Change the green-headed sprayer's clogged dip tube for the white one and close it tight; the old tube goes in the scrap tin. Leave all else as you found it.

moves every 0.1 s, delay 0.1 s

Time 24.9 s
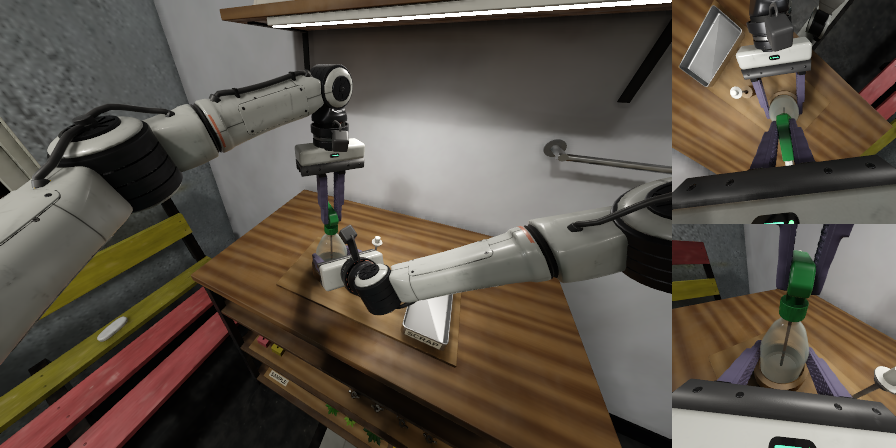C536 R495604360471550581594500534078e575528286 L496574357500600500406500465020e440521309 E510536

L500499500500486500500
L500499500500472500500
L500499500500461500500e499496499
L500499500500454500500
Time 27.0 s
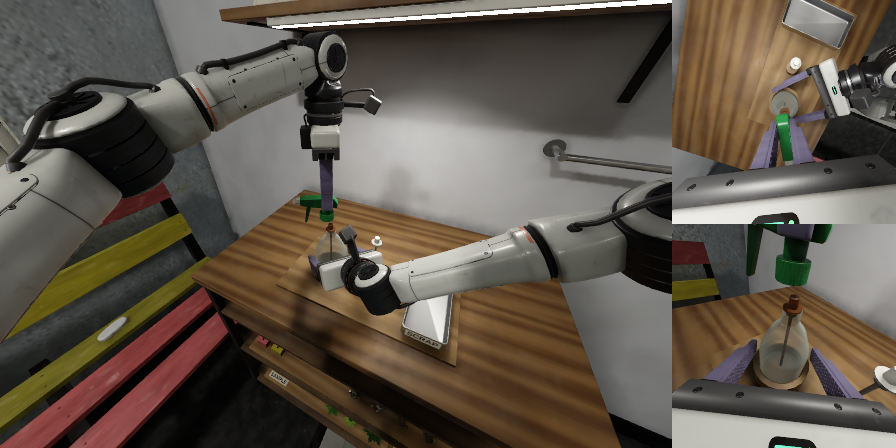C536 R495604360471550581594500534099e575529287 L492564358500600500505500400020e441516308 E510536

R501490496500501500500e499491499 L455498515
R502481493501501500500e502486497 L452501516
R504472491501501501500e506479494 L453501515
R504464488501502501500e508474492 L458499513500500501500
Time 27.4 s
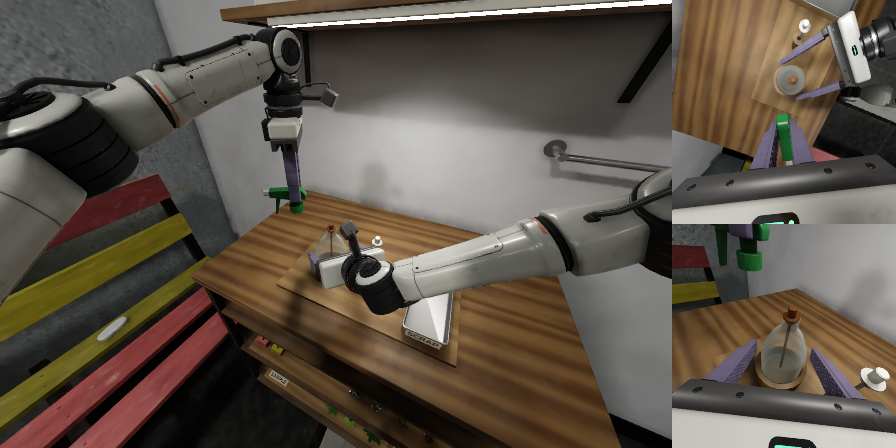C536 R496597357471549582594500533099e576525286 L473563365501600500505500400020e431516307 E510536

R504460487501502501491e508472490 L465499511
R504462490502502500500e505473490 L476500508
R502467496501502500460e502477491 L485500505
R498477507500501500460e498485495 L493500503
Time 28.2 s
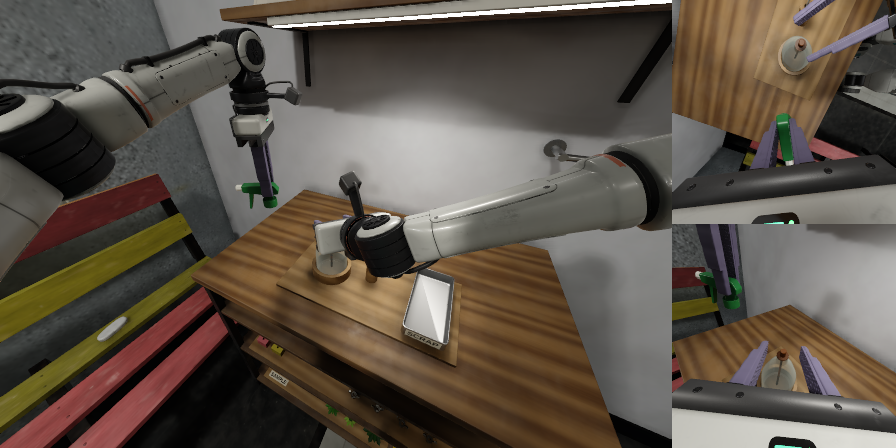C536 R496576358474547584595500530051e577509281 L459563370500600500505500400020e424516306 E510536

R499504504500500500500
hold
hold
hold
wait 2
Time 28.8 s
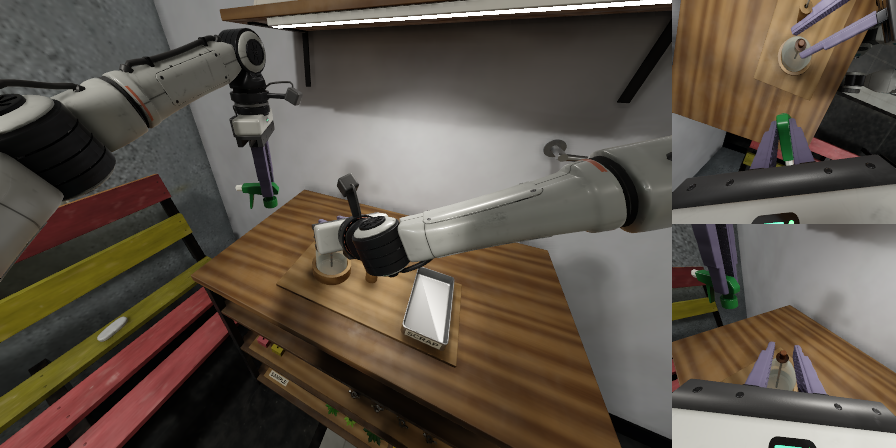C536 R495577359474547584595500530034e576510282 L459563370500600500505500400020e424516306 E510536

hold
R499499499500500500495
hold
hold
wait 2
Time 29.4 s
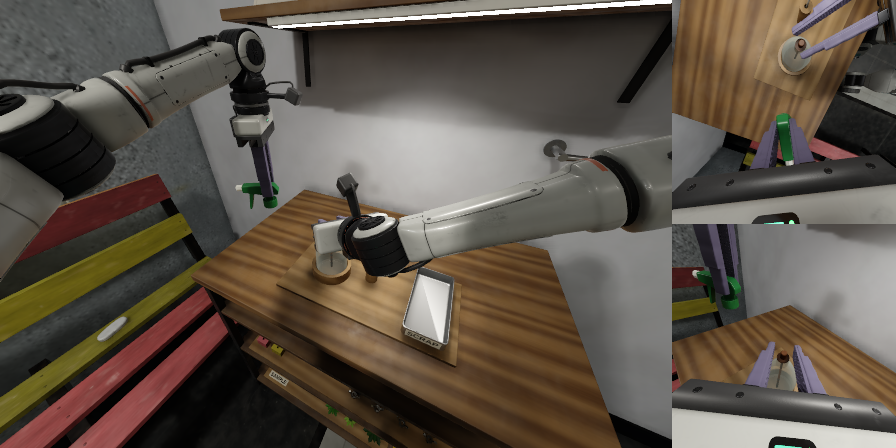C536 R495577359474547584595500530029e576510281 L459563370500600500505500400020e424516306 E510536

R500500500500500500495
hold
R500500500500500500495
hold
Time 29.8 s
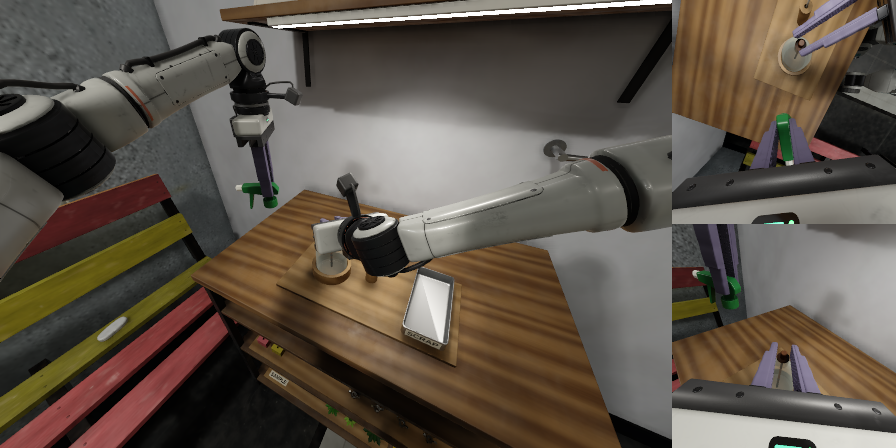C536 R495577359474547584595500530019e576510281 L459563370500600500505500400020e424516306 E510536

R500500500500500500495
hold
R500500500500500500496
hold
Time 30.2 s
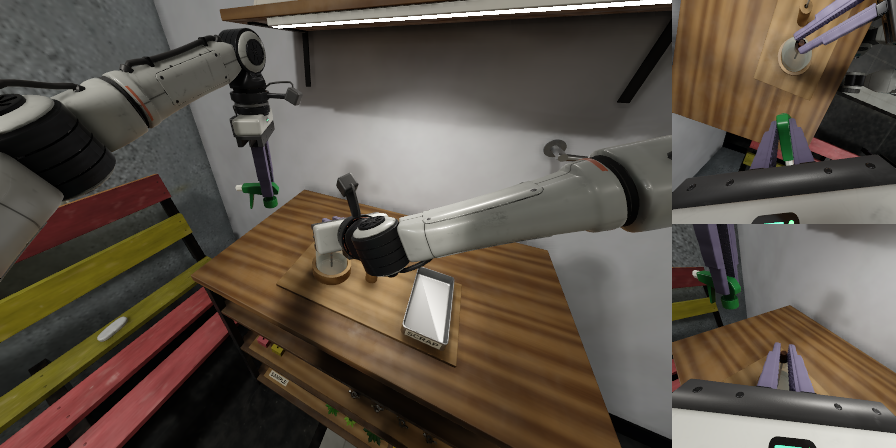C536 R495577359474547584595500530011e576510282 L459563370500600500505500400020e424516306 E510536

R500500500500500500497
hold
R500500500500500500497
hold
R500495500
R500488500
R500476500
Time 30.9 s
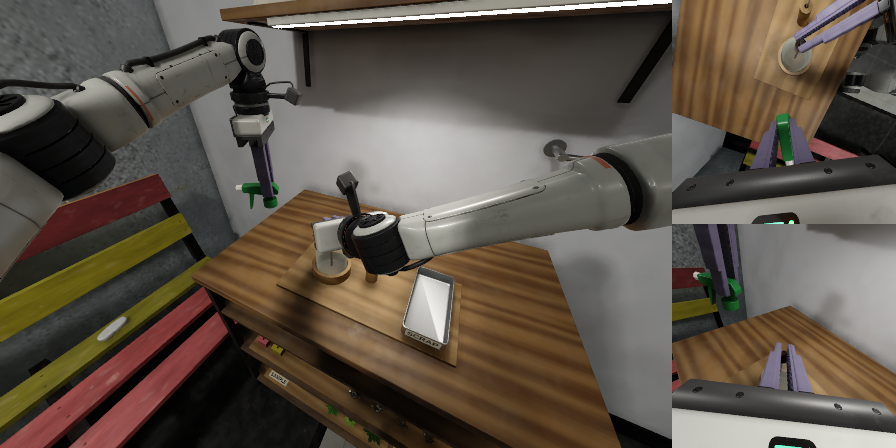C536 R495575359474547584595500530011e576509281 L459563370500600500505500400020e424516306 E510536

R500466500e503476488
R500457500e502470484
R500452500e502469481
R500449500e501470480
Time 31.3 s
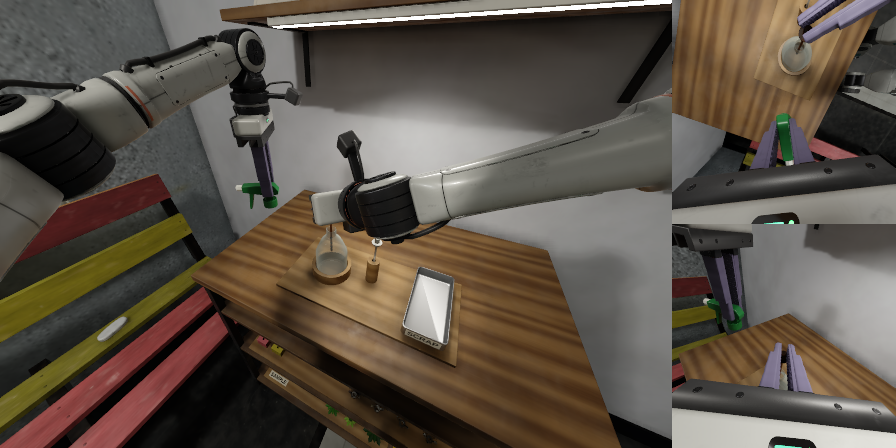C536 R495559359474547584595500530011e577500277 L459563370500600500505500400020e424516306 E510536

R500450499500499499500e501473480
R504459497500497494500e500475480
R507472493500494486500
R514491489499489474500
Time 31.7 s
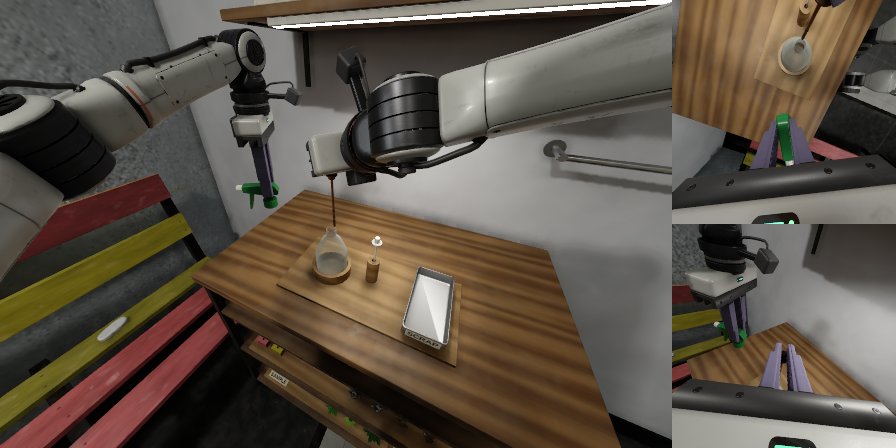C536 R496540358474549583594493533011e577488268 L459563370500600500505500400020e424516306 E510536

R519507484498483465500
R521515482497479461500
R522517481496477460500
R523517480495476461500
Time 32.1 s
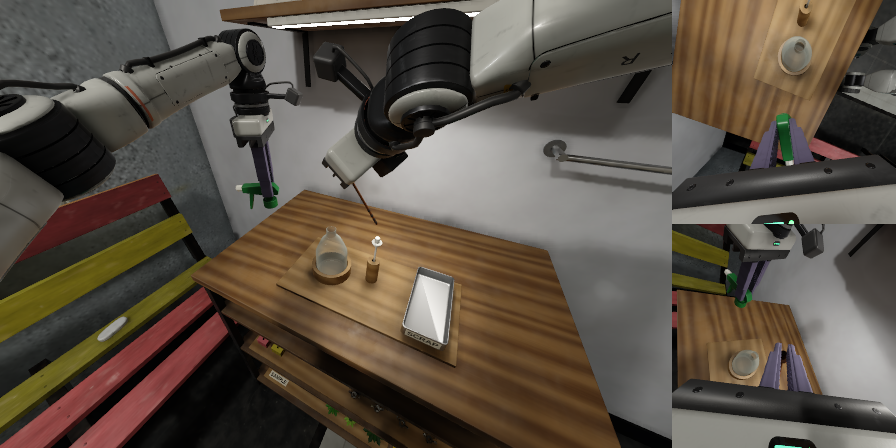C536 R504543351483563576567452556011e577481261 L459563370500600500505500400020e424516306 E510536

R523517480494474462500
R522516480492472463500
R522516480491471464500
R523516480490470466500e502502501
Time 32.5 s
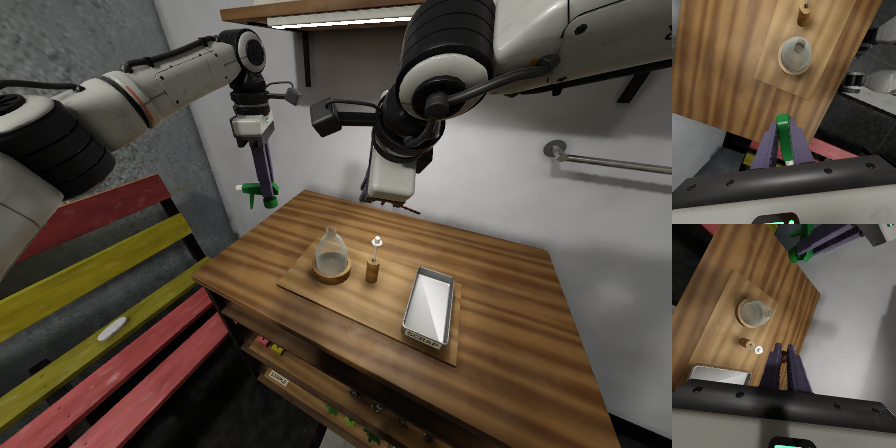C536 R514550342494577564506437577011e580481260 L459563370500600500505500400020e424516306 E510536

R523516480488469467500e502502502
R523515480487468469500e502504504
R522516480487468471500
R522519481487471475500
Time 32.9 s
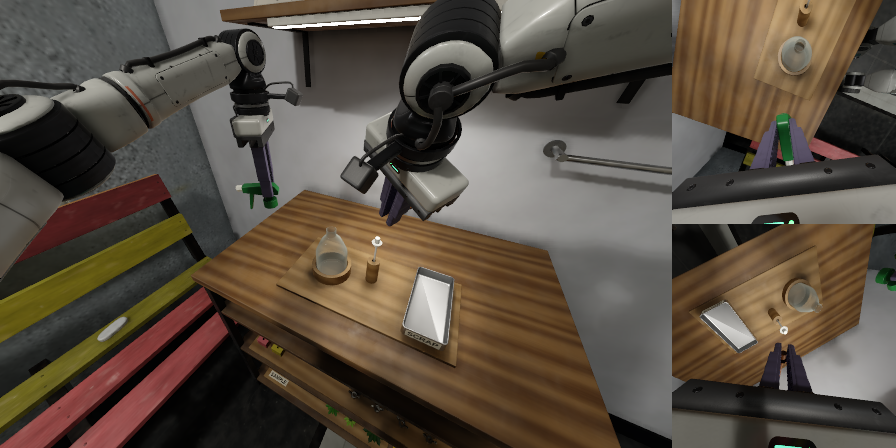C536 R524557333507587549443463574011e581483260 L459563370500600500505500400020e424516306 E510536

R521523481488475480500
R520528482490480485500
R520532483492485489500
R519537484495491493500e508508503
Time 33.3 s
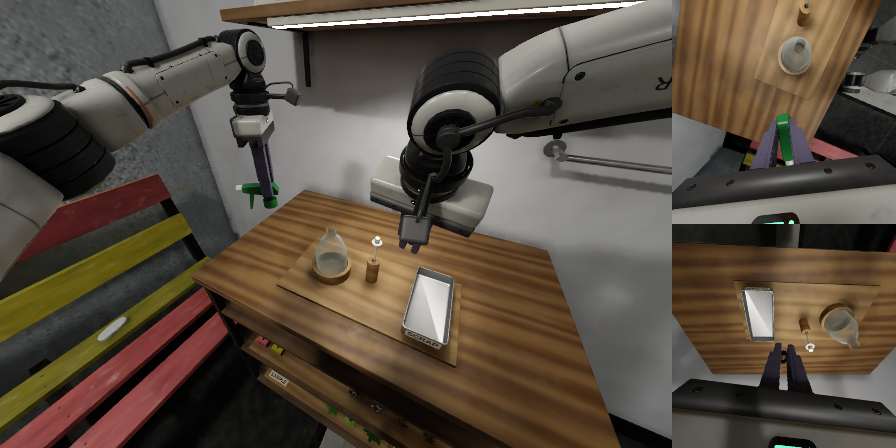C536 R533568325517591538415494552011e584486262 L459563370500600500505500400020e424516306 E510536

R518541485497496496500e508509503
R517544485e509512505
R516545486e510513506
R515540487e508512506
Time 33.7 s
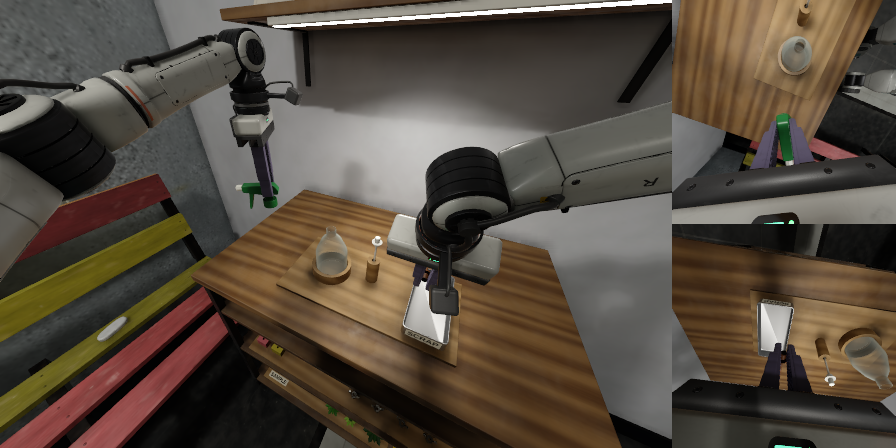C536 R541586318519591536411500546011e588490264 L459563370500600500505500400020e424516306 E510536

R512534488e507511506
R509524492e505509505
R505514496e503505503
R502506498
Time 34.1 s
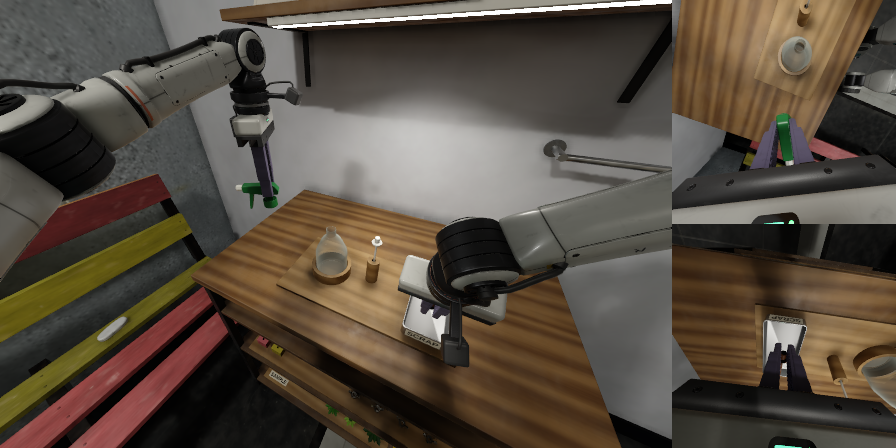C536 R546599314519591536411500546011e591495267 L459563370500600500505500400020e424516306 E510536

hold
R500500500
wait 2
R500502500
R500505500
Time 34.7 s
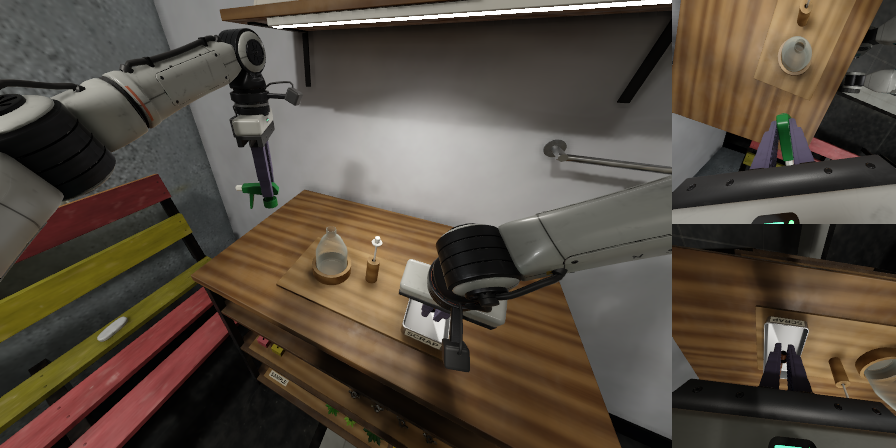C536 R546600313519591536412500547011e591496267 L459563370500600500505500400020e424516306 E510536

R500509500
R500514500e504512507
R500518500500499500500e506521510
R500520499e505518509
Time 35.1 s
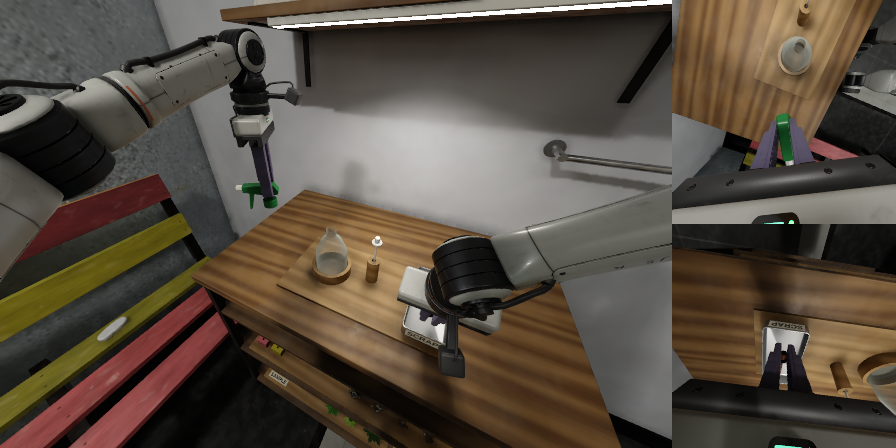C536 R546605313519591536411500546011e592499269 L459563370500600500505500400020e424516306 E510536

R500518499
R500515500
R500511500
R500507499500500500523e504510503
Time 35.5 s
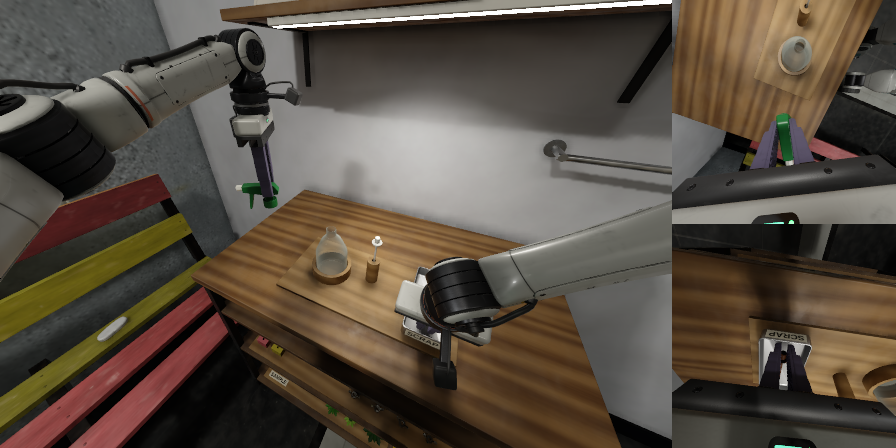C536 R546613313519591536411500546011e592506273 L459563370500600500505500400020e424516306 E510536

R500503500
hold
hold
hold
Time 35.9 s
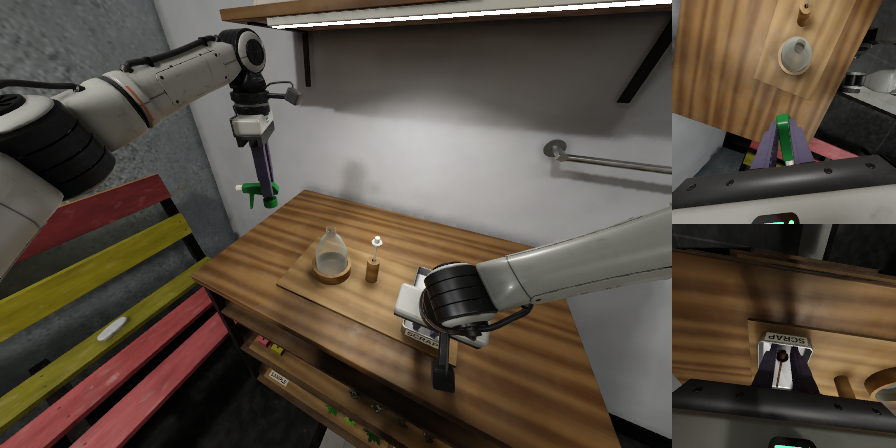C536 R546614313519591536411500546033e593508274 L459563370500600500505500400020e424516306 E510536

hold
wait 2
R500494500
R500487500
R500476500
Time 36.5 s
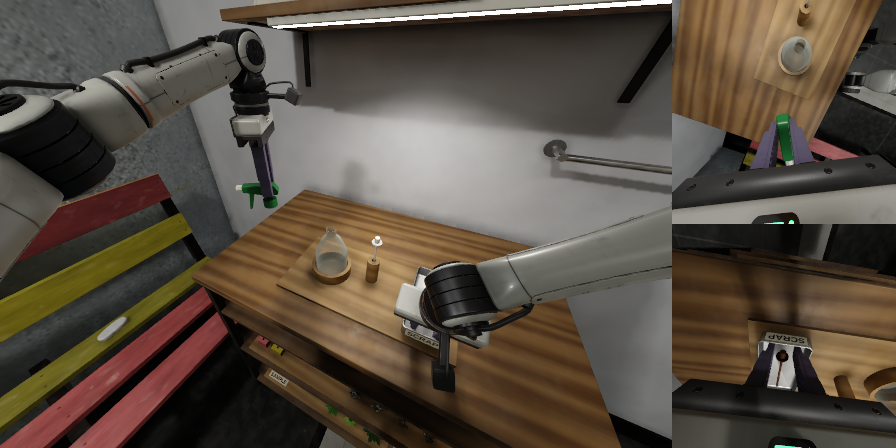C536 R546613313519591536411500546034e593508273 L459563370500600500505500400020e424516306 E510536

R499467502501499500500
R492461511502497500500
R485460520503494499500
R481461527504492499500
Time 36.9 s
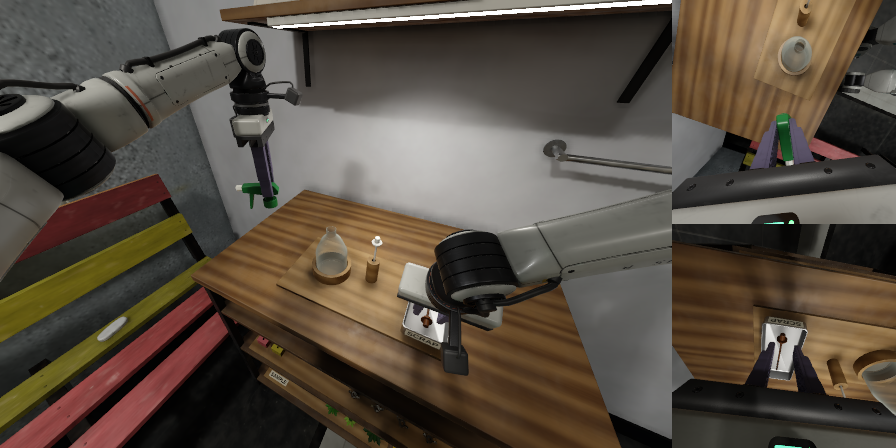C536 R545600315518591538410499544034e594501269 L459563370500600500505500400020e424516307 E510536

R478463530504491499500e487486498
R478463531505490498500
R477464531506490498500
R477471531505492498500
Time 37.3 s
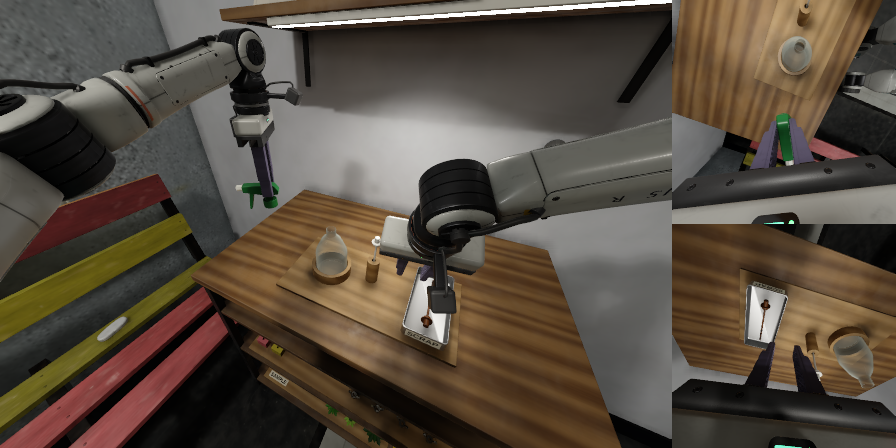C536 R536583328514588545405499531034e589495268 L459563370500600500505500400020e424516306 E510536

R477479531504494499500
R478491530
R481501528501499500500
R488510522
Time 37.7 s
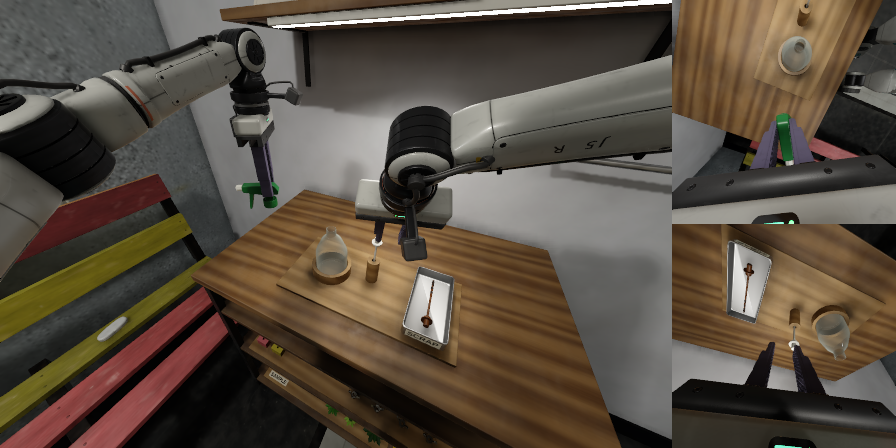C536 R526573341512585551403500522034e581495271 L459563370500600500505500400020e424516306 E510536

R496514515
R501515510
R502513507
R501509504
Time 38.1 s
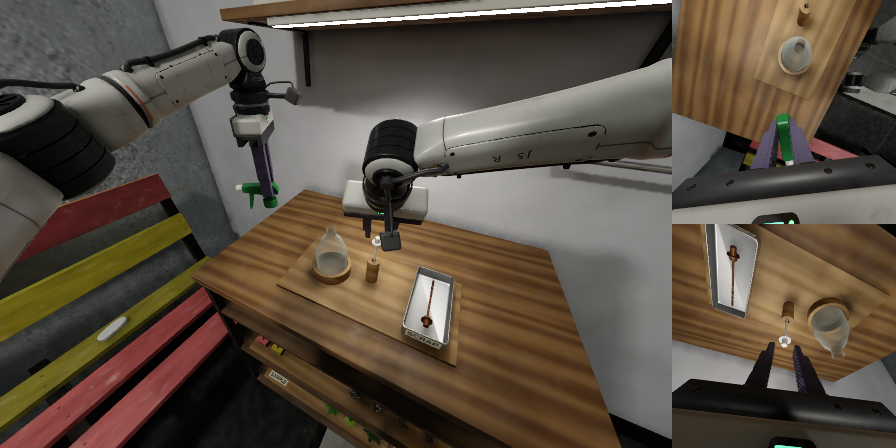C536 R523579349512585551402500522034e576499276 L459563370500600500505500400020e424516306 E510536

R500506503
hold
hold
hold
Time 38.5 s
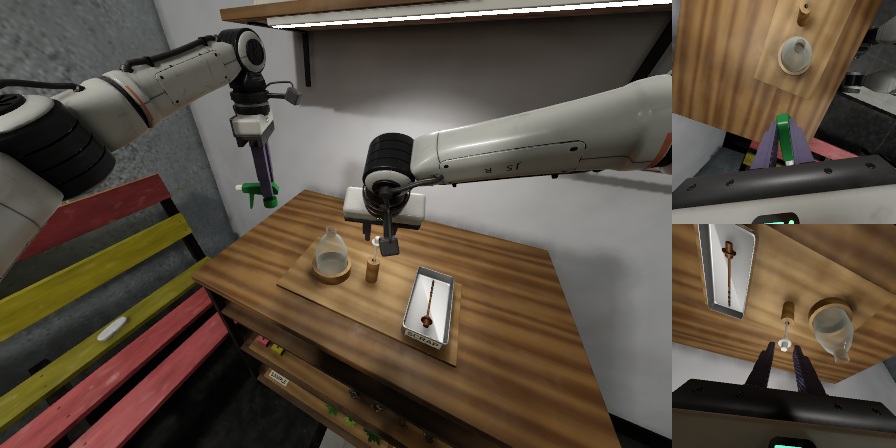C536 R523582350511585551402500522034e576501277 L459563370500600500505500400020e424516306 E510536

hold
hold
R500500500500500500495
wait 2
R500500500500500500495
hold
